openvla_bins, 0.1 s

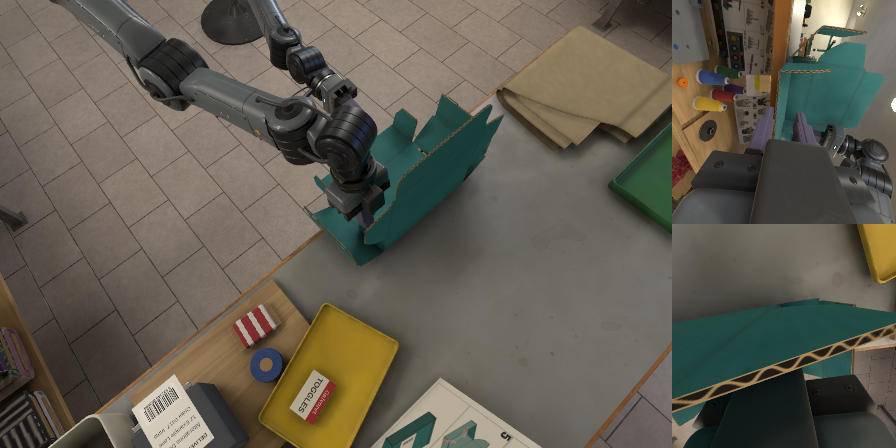R 53 -8 713, 19 52 83, -75 63 -22, 0. L 62 -209 860, 63 75 -22, -3 -26 -96, 30. Base. Camera 722, -6 -41 -91

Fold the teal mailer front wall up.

128 128 128 128 128 128 0 140 141 125 126 128 127 81 128 128 128
